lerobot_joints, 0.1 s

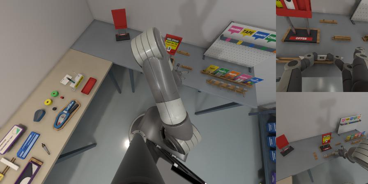R joints -64 52 -44 139 10 -53 146, 585 138 74, 78 8 -62, 13 -99 3, 28, tips 0 -26 176, 30 110 169, 0 25 178, -30 110 169. Torso joints 822. Base. Camera -11 185 815, 31 18 -93, 50 -87 0
{"j1.pos": -64.4, "j2.pos": 51.6, "j3.pos": -44.3, "j4.pos": 138.8, "j5.pos": 10.5, "j6.pos": -52.7, "j7.pos": 146.0, "grip.pos": 18, "thumb_x.pos": 0.0, "thumb_y.pos": -26.1, "thumb_z.pos": 176.2, "index_x.pos": 30.3, "index_y.pos": 110.1, "index_z.pos": 168.8, "middle_x.pos": 0.0, "middle_y.pos": 25.1, "middle_z.pos": 178.4, "ring_x.pos": -30.3, "ring_y.pos": 109.7, "ring_z.pos": 169.1, "t1.pos": 822.2, "forward.pos": 0.0, "left.pos": 0.0, "turn_left.pos": 0.0}

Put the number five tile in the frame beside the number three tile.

{"j1.pos": -68.1, "j2.pos": 48.7, "j3.pos": -47.5, "j4.pos": 138.7, "j5.pos": 9.9, "j6.pos": -47.7, "j7.pos": 143.2, "grip.pos": 9, "thumb_x.pos": 0.0, "thumb_y.pos": -21.4, "thumb_z.pos": 175.1, "index_x.pos": 30.3, "index_y.pos": 115.0, "index_z.pos": 164.8, "middle_x.pos": 0.0, "middle_y.pos": 17.2, "middle_z.pos": 176.1, "ring_x.pos": -30.3, "ring_y.pos": 114.2, "ring_z.pos": 165.2, "t1.pos": 823.8, "forward.pos": 0.1, "left.pos": 0.0, "turn_left.pos": 0.0}
